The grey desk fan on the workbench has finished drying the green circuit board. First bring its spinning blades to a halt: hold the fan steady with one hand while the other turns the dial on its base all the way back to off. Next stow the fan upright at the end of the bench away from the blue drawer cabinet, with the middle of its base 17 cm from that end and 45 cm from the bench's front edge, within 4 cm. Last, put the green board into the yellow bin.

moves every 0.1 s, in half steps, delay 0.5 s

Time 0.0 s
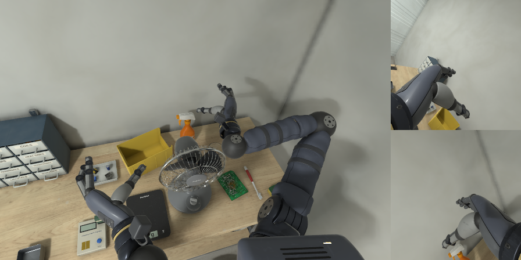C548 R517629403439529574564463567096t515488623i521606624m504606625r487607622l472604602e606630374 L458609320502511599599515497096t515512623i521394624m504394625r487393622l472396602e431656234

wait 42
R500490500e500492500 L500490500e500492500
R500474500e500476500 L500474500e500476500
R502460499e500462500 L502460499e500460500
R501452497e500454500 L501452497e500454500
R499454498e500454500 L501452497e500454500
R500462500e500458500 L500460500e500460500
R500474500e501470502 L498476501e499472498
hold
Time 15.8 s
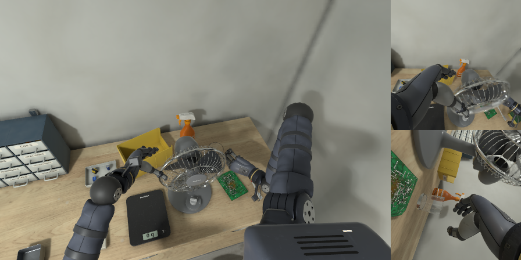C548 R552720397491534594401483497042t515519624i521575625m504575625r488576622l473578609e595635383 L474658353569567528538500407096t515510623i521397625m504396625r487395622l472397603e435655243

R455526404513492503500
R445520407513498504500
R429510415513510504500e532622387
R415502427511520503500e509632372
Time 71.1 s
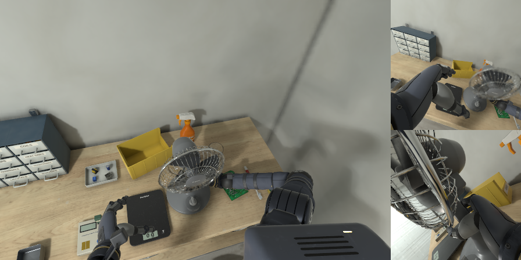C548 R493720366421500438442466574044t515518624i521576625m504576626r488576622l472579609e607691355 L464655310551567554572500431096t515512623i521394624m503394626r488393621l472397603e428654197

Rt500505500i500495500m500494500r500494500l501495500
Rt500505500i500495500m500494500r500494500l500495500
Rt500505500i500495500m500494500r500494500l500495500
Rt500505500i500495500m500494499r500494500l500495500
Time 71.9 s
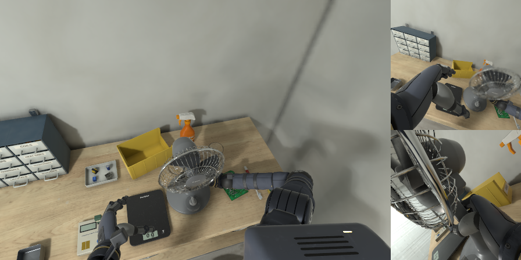C548 R493720366421500438442466574017t515529625i521563625m504560626r488561622l472567609e607691355 L464655310551567554572500431096t515512623i521394624m503394626r488393621l472397603e428654197

Rt501517494i499490497m500498498
Rt503527488i499485494m500495496
R500498500t502520492i499488496m500496498
R501492502t501518492i500488495m500497498
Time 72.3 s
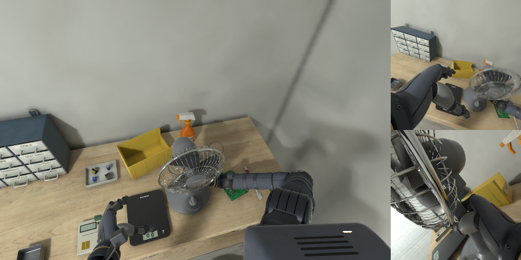C548 R493720366421500438442466574006t515534625i521558626m504552626r488554622l472560609e607691355 L464655310551567554572500431096t515512623i521394624m503394626r488393621l472397603e428654197

R501482502t501519491i500487495
R501466502t502523489i500485494m501497498
R504446503t503527486i499485493m501496498
R509428509504506503500
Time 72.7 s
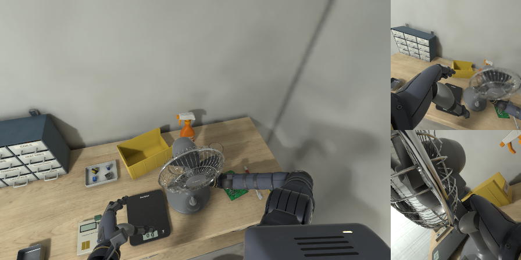C548 R493720366421500438442466574000t516542622i520554624m504549623r488551621l472553610e607691355 L464655309551567554572500431096t515512623i521394624m503394626r488393621l472397603e428654197

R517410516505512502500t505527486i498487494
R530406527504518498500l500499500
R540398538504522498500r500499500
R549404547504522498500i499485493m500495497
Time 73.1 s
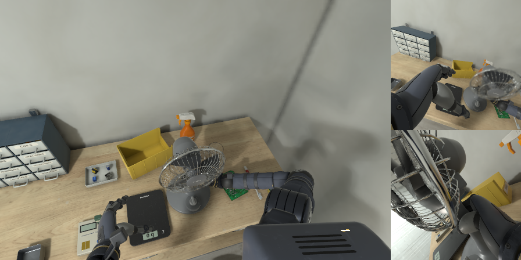C548 R493718366421499439442467575000t516543621i521552623m504548622r488551621l472552609e609690355 L464655310552567554572500431096t515512623i521394624m503394626r488393621l472397603e428654197

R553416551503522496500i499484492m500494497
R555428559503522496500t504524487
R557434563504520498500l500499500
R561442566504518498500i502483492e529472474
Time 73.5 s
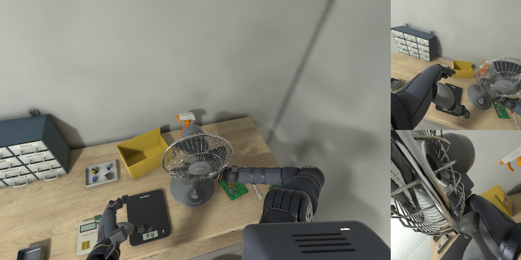C548 R497703371416498446449466579000t515545620i521552623m505548623r488551621l472552610e617682354 L464655310552567554572500431096t515512623i521394624m503394626r488393621l472397603e428654197

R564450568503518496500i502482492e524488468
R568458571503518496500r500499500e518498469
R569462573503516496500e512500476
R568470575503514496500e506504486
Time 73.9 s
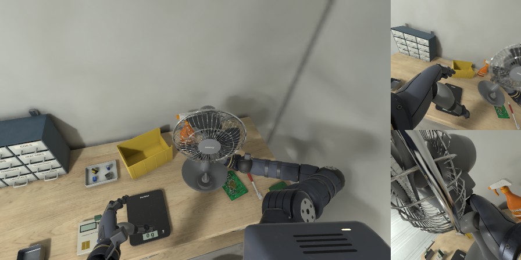C548 R509685385407498462465467587000t513546620i517553624m505549623r488550621l472552609e629671347 L464655310552567554572500431096t515512623i521394624m503394626r488393621l472397603e428654197

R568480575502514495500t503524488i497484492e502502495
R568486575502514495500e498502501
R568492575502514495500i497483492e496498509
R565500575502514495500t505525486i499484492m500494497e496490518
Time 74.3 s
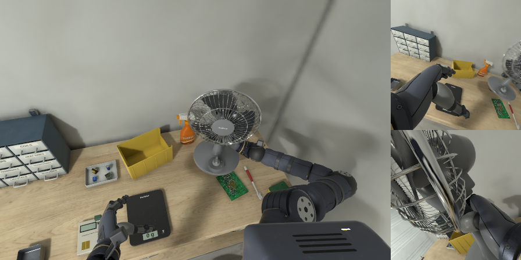C548 R523676401403498474476466591000t515546620i522552624m505549623r488549621l472551609e632672340 L464655310552567554572500431096t515512623i521394624m503394626r488393621l472397603e428654197

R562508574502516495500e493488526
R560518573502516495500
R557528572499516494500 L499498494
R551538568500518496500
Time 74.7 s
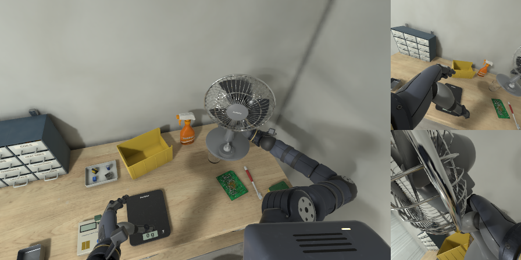C548 R538675419401497484486466593000t514546620i521552624m505548623r488549621l472551609e631675340 L464655310551567554572500431096t515512623i521394624m503394626r488393621l472397603e428654197

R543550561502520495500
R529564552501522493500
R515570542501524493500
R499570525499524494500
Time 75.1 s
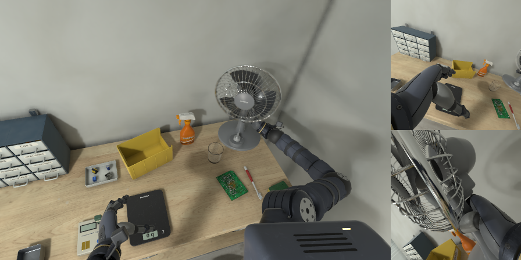C548 R551678435400497494495466594000t513547620i516554624m504549623r488549621l472551609e629675344 L464655310551567554572500431096t515512623i521394624m503394626r488393621l472397603e428655197

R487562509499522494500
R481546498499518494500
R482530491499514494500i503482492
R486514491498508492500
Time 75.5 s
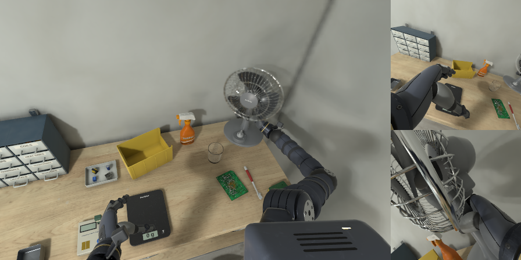C548 R561694452401497510511466593000t513547620i517554624m504549623r488549621l472551609e618684351 L464655310551567554572500431096t515512623i521394624m503394626r488393621l472397603e428654197

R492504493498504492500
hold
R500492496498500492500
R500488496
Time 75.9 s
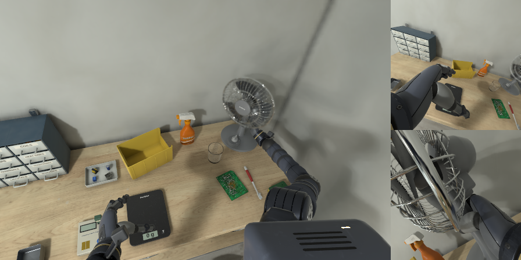C548 R559708455403497525525466591000t513547620i517554624m504549623r488549621l472551609e611694348 L464655310551567553572500431096t515512623i521394624m503394626r488393621l472397603e428654197

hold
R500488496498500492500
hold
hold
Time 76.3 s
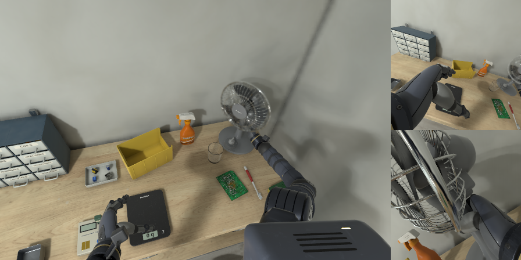C548 R557711455404498528527466590000t514547620i519554624m504549623r488549621l472551609e610695347 L464655310551567554572500431096t515512623i521394624m503394626r488393621l472397603e428654197

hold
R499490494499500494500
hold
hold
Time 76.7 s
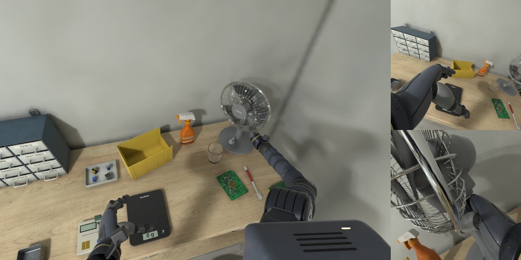C548 R557711455404499528527466590000t514547620i519554624m504549623r488549621l472551609e610695347 L464655310551567554572500431096t515512623i521394624m503394626r488393621l472397603e428654197

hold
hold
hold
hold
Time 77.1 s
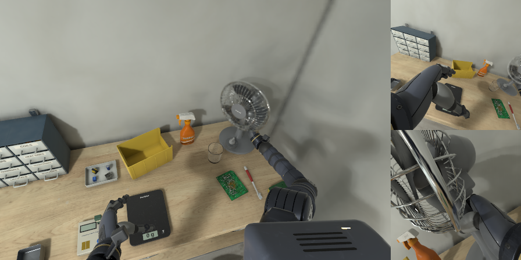C548 R557711455404500528527466590000t514547620i519554624m504549623r488549621l472551609e611695347 L464655310551567553572500431096t515512623i521394624m503394626r488393621l472397603e428654197

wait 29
R499494498
R497500499
R496510500
R494518501
R495520498
R496516497
R500518496
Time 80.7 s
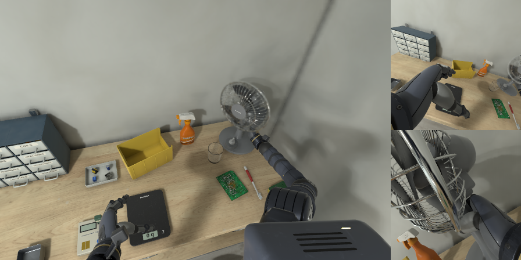C548 R557712455404500528527466590000t514547620i519554624m504549623r488549621l472551609e610695348 L464655310551567554572500431096t515512623i521394624m503394626r488393621l472397603e428654197

R502522499496500493500
R502522504t505524487
R505520504
R505518504m501493497
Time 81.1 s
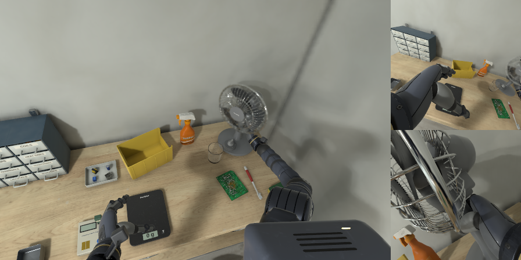C548 R556716456404499528527466590000t514547620i519554624m504549623r488549621l472551609e606697350 L464655310551567554572500431096t515512623i521394624m503394626r488393621l472397603e428654197

hold
hold
Rm500493496r500499500l500499500
hold
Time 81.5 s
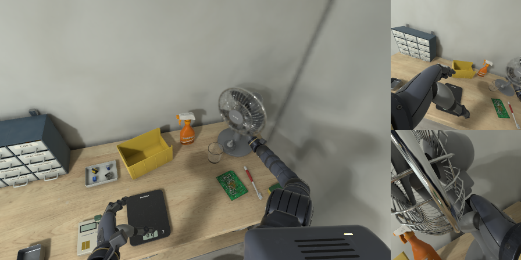C548 R555718455404501528526465590000t514547620i519554624m504549623r488549621l472551609e605697350 L464655309551567554572500431096t515512623i521394624m503394626r488393621l472397603e428654197

Ri500481491
hold
hold
hold
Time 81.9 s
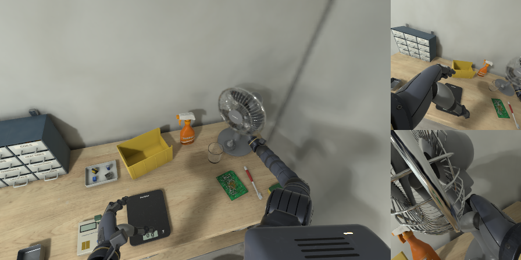C548 R556718455404501528526465590000t515548620i519554625m505549624r488549621l472551609e605697350 L464655309551567554572500431096t515512623i521394624m503394626r488393621l472397603e428655197

Ri496481491m501494497
hold
hold
Rt504522488
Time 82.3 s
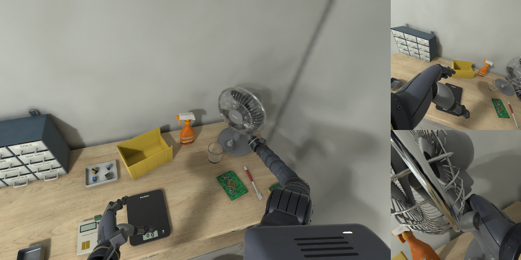C548 R556719456404502528526465590000t516549620i523553625m504547623r488548621l472550609e605696350 L464655309551567554572500431096t515512623i521394624m503394626r488393621l472397603e428654197

Ri499479490
hold
hold
hold
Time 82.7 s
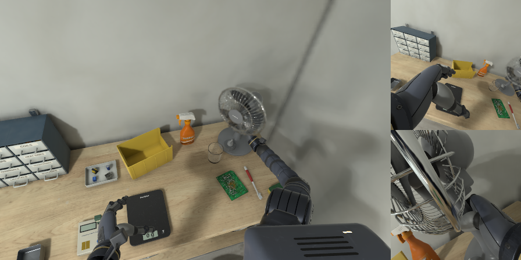C548 R556719456404502528526466590000t516550620i521555625m505547623r488548621l472550609e605696351 L464655309551567554572500431096t515512623i521394624m503394626r488393621l472397603e428654197

Ri499478490
hold
Rr500499500
Rl501499500
hold
hold
hold
hold
hold
hold
hold
Ri499478489
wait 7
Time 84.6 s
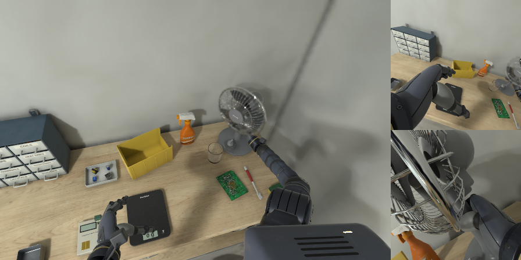C548 R556719456404502528526466590000t516550620i522554625m505547623r488547621l473549609e605696351 L464655310551567554572500431096t515512623i521394624m503394626r488393621l472397603e428654197

hold
hold
hold
Ri499477489
hold
hold
Rt503521488
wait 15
Rt504521489
hold
hold
hold
hold
